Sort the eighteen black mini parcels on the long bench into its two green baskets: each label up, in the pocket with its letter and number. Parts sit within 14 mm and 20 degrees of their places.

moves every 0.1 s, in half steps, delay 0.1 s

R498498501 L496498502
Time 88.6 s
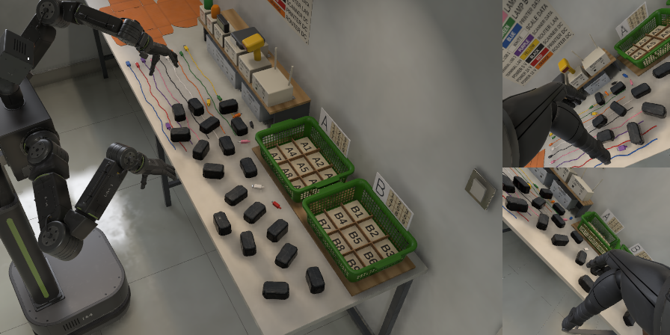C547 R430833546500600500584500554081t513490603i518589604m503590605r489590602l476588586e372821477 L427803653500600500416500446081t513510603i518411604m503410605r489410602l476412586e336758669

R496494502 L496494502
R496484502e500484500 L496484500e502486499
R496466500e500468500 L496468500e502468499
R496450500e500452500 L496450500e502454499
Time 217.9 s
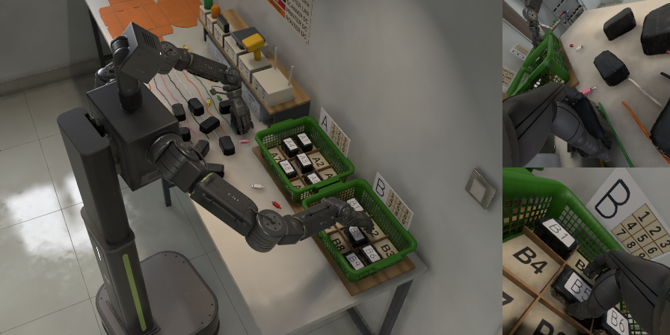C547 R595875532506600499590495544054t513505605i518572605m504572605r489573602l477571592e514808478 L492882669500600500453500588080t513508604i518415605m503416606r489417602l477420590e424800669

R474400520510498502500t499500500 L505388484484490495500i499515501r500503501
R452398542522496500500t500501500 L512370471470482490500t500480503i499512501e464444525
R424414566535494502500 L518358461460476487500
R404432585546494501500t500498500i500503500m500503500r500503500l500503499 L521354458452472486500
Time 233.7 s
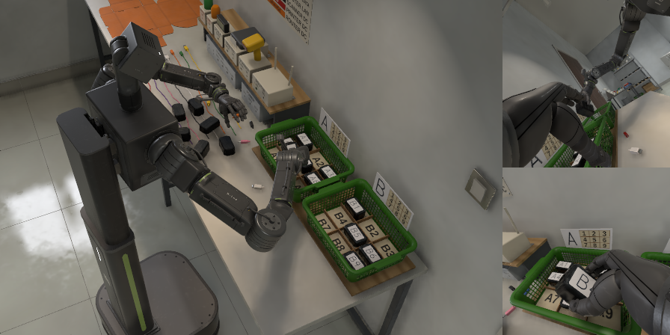C547 R546843583470576558592506539041t513511605i517565605m503565605r489565602l477563592e515804476 L489848630530572438458569559081t512514601i518411604m503407604r490406600l476409583e397811673

R614530410445498463500 L477554530568518524500l500501500
R612528411446496465500 L476554528566518524500
R607524414447496466500 L477554525563516522500
R596520424453496470500e514492518 L481548523555514519500
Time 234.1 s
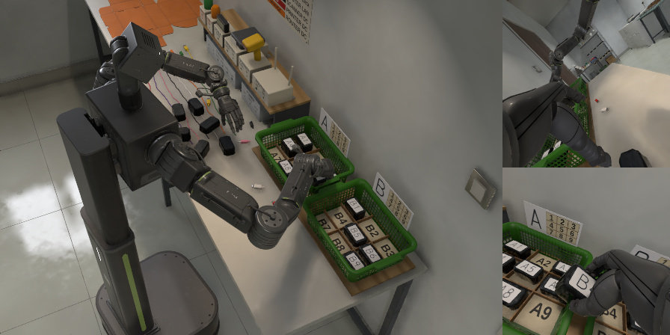C547 R567849566488595529592499540041t513511605i517565605m503565605r489565602l477563592e516802477 L484859636512594469458533585081t512514601i518410604m503407604r490406600l476409583e402802675

R582518436460496474500 L483540520548514516500
R560514451468496481500 L487530514536510513500
R541510466477498485500 L489520510527508509500
R522504482487500491500 L493510504
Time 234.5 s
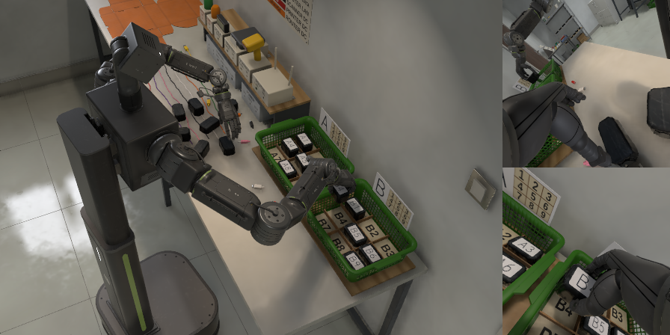C547 R582853554502600506590496543041t513511605i517565605m503565605r489565602l477563592e518801479 L481866640501600496463505593081t512514601i518410604m503407604r490406600l476409583e406798675

R507500492493500495500 L495504503
Rt499519496r500498500l500499500
R496498502
hold
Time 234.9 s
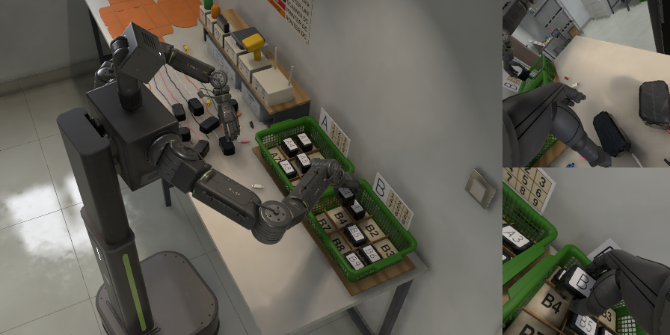C547 R584853552505600502590495544041t513511605i517565605m503565605r489565602l477563592e518801480 L481867641500600500464500593081t512514601i518410604m503407604r490406600l476409583e407797675

hold
hold
hold
R496496502
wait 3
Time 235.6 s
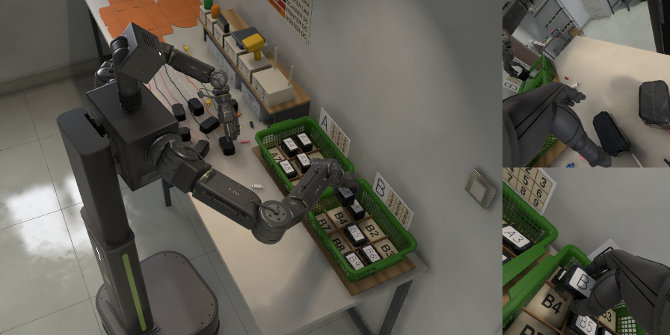C547 R584853553505600502590495544041t513511604i517565605m503565605r489565602l477563592e518801480 L481867641500600500464500593081t512514601i518410604m503407604r490406600l476409583e407797675

R498514501 L497518499
R498532501501498502500 L497538499
R496560500502496504500 L496568500
R497578499504494503500 L496584502
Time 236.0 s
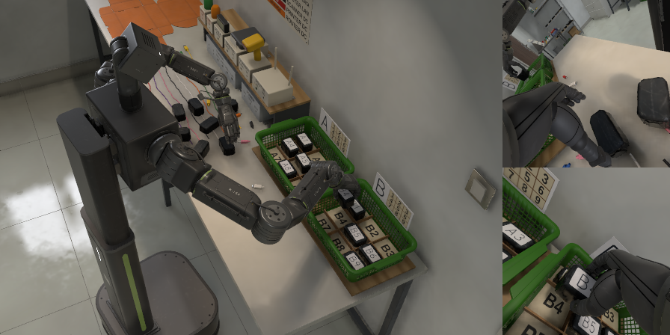C547 R584858553504600502589496545041t513511604i517565605m503565605r489565602l477563592e518803481 L481873641500600500464500593081t512514601i518409604m503407604r490406600l476409583e408800674

R497590499 L496582500502498499500
R498592501503496501500 L496566500t500498501i500504501m500504501r500503501l500503502
R496578500 L497540499t500493503i500509502m500509502r500508502l501507505
R496558500t500515498i500492499m500497500l500499500 L497520499t500489503i500512501m500512501r500511502l501509506
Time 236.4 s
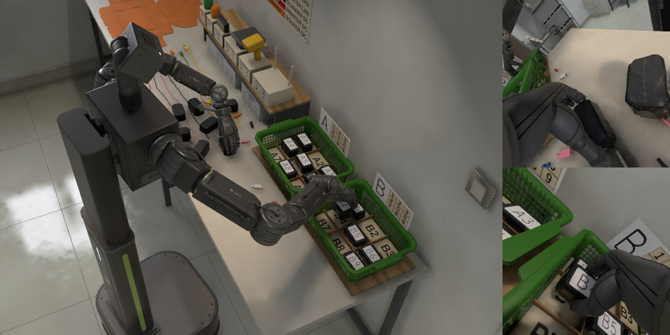C547 R584875553502600504588496547041t513511604i517565605m503565605r489565602l477563592e517809484 L480886641500600500463500593081t512513602i518415605m503410605r490409601l476412585e410807672

R497532499t500505500i500497500m500499500r500499500 Lt500499500i500497499m500510500r500510501
R498516501t500499500i500501500m500501500r500501500l500501500 Lt501500500m500512500r500511500l500506503
Rt500499500i500501500m500501500r500502500l500502500 L500504500t501501500i500499500m500501500r500506500l500504502
R500512500t500499500i500502500m500502500r500503500l500503500 L503500501t500491503i500507502m500500501r500501500
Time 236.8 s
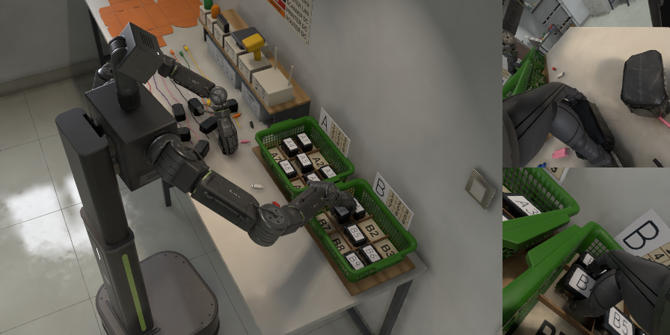C547 R584877553504600505588494547045t513509605i517567605m503566605r489566602l477564592e517811485 L480887641500600500463500593081t513514602i518413605m503420605r490421602l477420590e410807672

R499500498t500498500i500503500m500503501r500503500l500503500 L503486501t499481504i500511502m500500501r500501500
R497482499t500497500i500504500m500506501r500504500l500504500 L502466499t499477504i500511501m500503500
R497456499 L501436497497500499500t499481503m500505500
R494428501t500499500r500503500l500503500 L500410496493498499500t499480504i500513501m500510500r500504501l500503501
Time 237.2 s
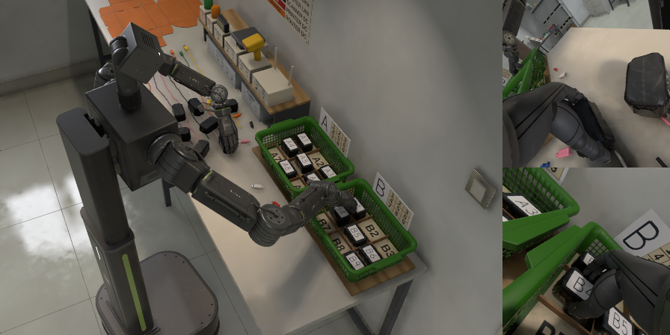C547 R584875553503600504588496547051t513506605i517570605m503570605r489570602l477568592e517810484 L481882641500600500463500593079t513509603i518418605m503417605r489419602l477421590e409805673

R480408510508500503500t500501500l501503500 L502382495480490497500m500511500
R463404524519498502500m500499500e498460470 L507364492469482496500
R436416546533494503500m500499500l500503500 L512352489458476492500t499479504i499511501m500509500r501503500
R416436563547492503500t500497500i500504500m500503500r500503500l500503500 L519348488451474491500
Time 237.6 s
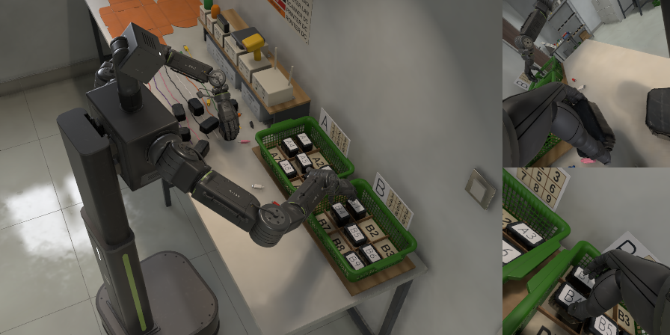C547 R579860557502599513588492547051t513507605i517571605m503571605r489572602l477572592e516803478 L482859639504599485455515588080t513511603i518418605m503418605r489419602l477424591e403798676

R400450576556490508500t500493500i500508500m500508500r500508500l500506499 L518346486445472490500
R394458579560488508500 L520350486441468490500
R392462580564484510500l500505498 L519368484437466492500
R392462578565480512500 L518396482432464494500
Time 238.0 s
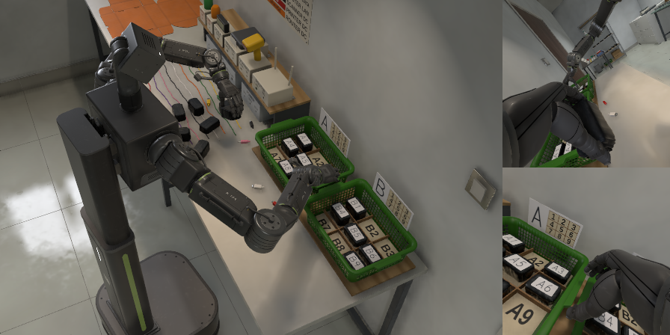C547 R561851572497589546585478548065t513501605i517578605m503578606r489579602l477578591e513803473 L486833636515588455442545569080t512511603i517418605m503418605r490419602l477424591e395796677

R392464575565476516500 L515442481431462497500t498479504i500511501
R395464572565474516500 L513482482429462502500
R398464568564472519500 L510518484430462504500
R399462565564470519500 L507534483429462507500
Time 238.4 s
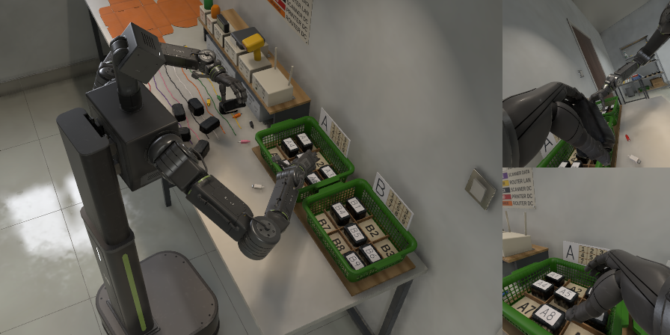C547 R543844586480565574580468550066t513500605i517578605m503579605r489579602l478577591e509810472 L489826631528564428431566531080t511511603i518419605m503418605r490419602l477424591e390803676

R400460564562468520500 L505532484430462509500
R400460564562466520500 L505522484430464509500
R403460561557466520500 L504506487432466508500
R408462558555468519500 L504496487434468507500
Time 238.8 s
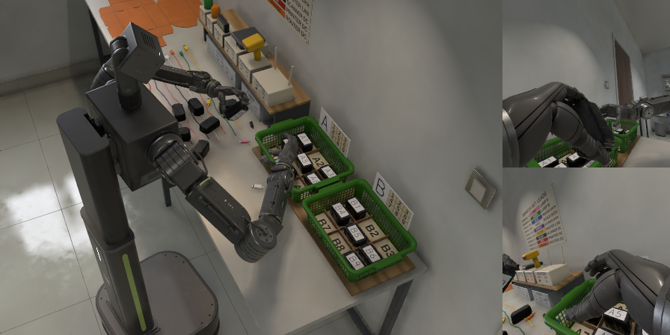C547 R525836597459532585575458552066t513500605i517578605m503579605r489579602l478577591e508820478 L491829628543532416426566487080t511511603i518419605m503418605r490419602l477424591e384817670

R420466550547472517500 L503488487440470506500
R431472542540476513500 L501486488448474504500
R448476531531482511500 L502486490460480505500
R462482522522488509500 L500488491471486501500
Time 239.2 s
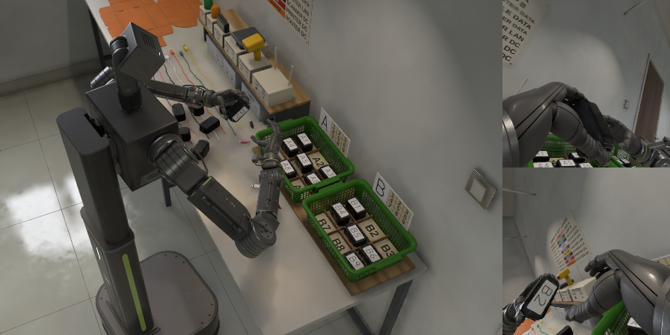C547 R512830605444506583571452551066t513500605i517578605m503579605r489579602l478577591e508827486 L492826627556506417428554455080t511511603i518419605m503418605r490419602l477424591e379829662

R477490512512492505500 L499492494483492502500
R489496505505496502500
L499496498
hold
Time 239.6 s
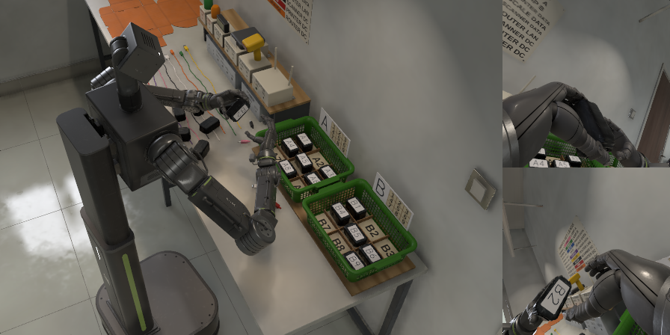C547 R510829607441500581570450551066t513500605i517578605m503579605r489579602l478577591e508829489 L493825626559500419430549449080t511511603i518419605m503418605r490419602l477424591e378832659

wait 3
R498498496
hold
R498500496
Lt501479504m501509499r500504501
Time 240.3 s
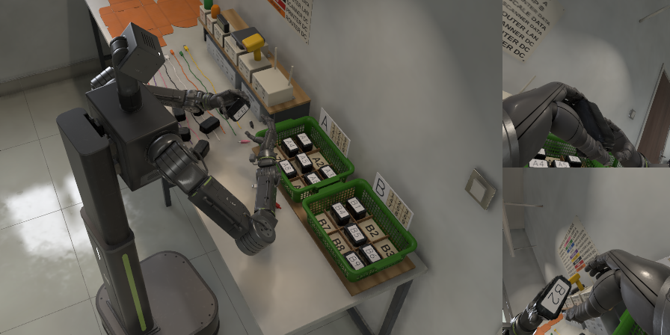C547 R510829607441500581570450551066t513500605i517578605m503579605r489579602l478577591e508829489 L493825626559500419430549449080t511511603i518419605m503418605r490419602l477424591e378832659

hold
hold
R497498499497500504500r500499500l499502499 L500500496505500493500
R496496500494500510500t500505500i500497500m500499499 L501500493509500487500t499479504r500502500
R494496501487500518500t500501500i500499500m500499500 L504502487516500478500
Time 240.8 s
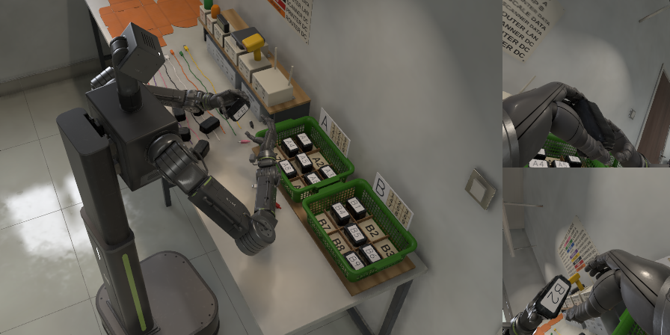C547 R510829607441500581571452552066t513500605i517578605m503579605r489579602l478576591e508828488 L493825626559500419431552450080t512511603i518419605m504418605r489419602l477424591e379833659

R492494502481500525500t500506500i500497500m500498500 L507504483521500471500
R493494504476500532500t500498500i500501500m500500501 L510504479530500462500
R491494505471500540500 L512504476535500455500
R489494505467500546500m500501500 L513504473540500450500
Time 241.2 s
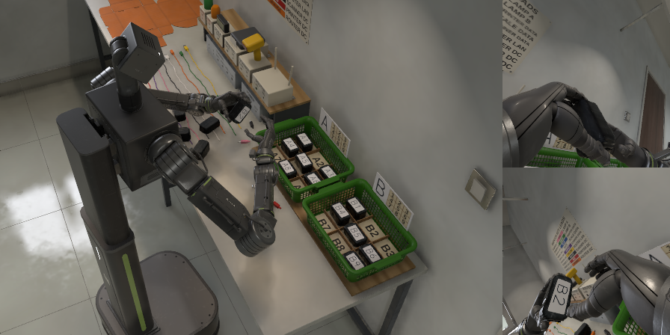C547 R509828607441500581577470556061t513503605i517577605m503577606r489579602l477576591e507828487 L494825623559501419442570458080t512511603i518418605m504418605r489418602l477424591e384836656

R487492505465500549500t500499500 L512506471540500450500
R487492505465500549500 L511506474535500455500
R486492507467500546500 L509504478530500462500
R482494514473500536500e491520518 L507502483523500470500
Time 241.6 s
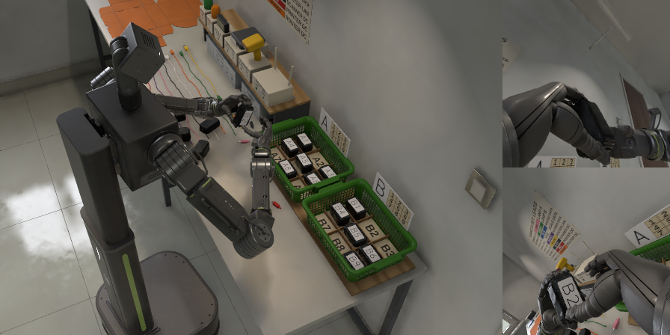C547 R507827609441500581581507559064t513501605i517578605m503578605r489579602l477576591e506829486 L497827619560502420466591477080t512511603i518418605m504418605r489418602l477424591e393840653

R478494523480500526500e489526528 L503500489516500478500
R476496528489500514500e489528535 L502500495510500488500
R478496527t500502500i500498500m500497500r500498500l500497501e488530533
R483498520t500507500i500492500m500492500r500492500l500492501e490522525
